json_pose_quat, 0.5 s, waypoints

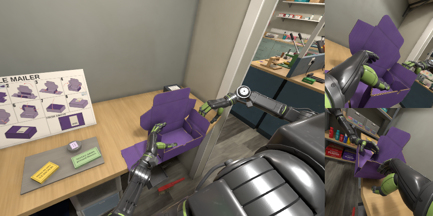R 461 -102 966, -5 38 -93, 28 89 35, 49, tips 15 15 124, 20 79 125, 4 79 126, -13 80 122, -27 82 109. L 442 129 945, 21 -97 -9, -89 -16 -43, 91, tips 18 6 125, 21 -100 125, 4 -100 125, -13 -101 122, -22 -89 108. Base. Camera 8 404 1454, 73 -37 -58, -39 -91 10
{"right": {"position": [0.461, -0.102, 0.966], "rotation": [0.051, -0.135, -0.972, -0.186], "gripper": 0.049, "thumb": [0.015, 0.015, 0.124], "index": [0.020, 0.079, 0.125], "middle": [0.004, 0.079, 0.126], "ring": [-0.013, 0.080, 0.122], "little": [-0.027, 0.082, 0.109]}, "left": {"position": [0.442, 0.129, 0.945], "rotation": [0.295, 0.457, -0.578, 0.608], "gripper": 0.091, "thumb": [0.018, 0.006, 0.125], "index": [0.021, -0.100, 0.125], "middle": [0.004, -0.100, 0.125], "ring": [-0.013, -0.101, 0.122], "little": [-0.022, -0.089, 0.108]}, "base": [0.000, 0.000, 0.000]}

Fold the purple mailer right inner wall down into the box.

{"right": {"position": [0.469, -0.063, 0.971], "rotation": [0.013, 0.028, -0.987, -0.155], "index": [0.021, 0.080, 0.125], "middle": [0.004, 0.080, 0.125]}, "left": {"position": [0.440, 0.131, 0.933], "rotation": [0.298, 0.457, -0.573, 0.612], "gripper": 0.096, "thumb": [0.012, 0.010, 0.123], "index": [0.021, -0.101, 0.125], "middle": [0.004, -0.101, 0.125], "little": [-0.027, -0.086, 0.109]}}
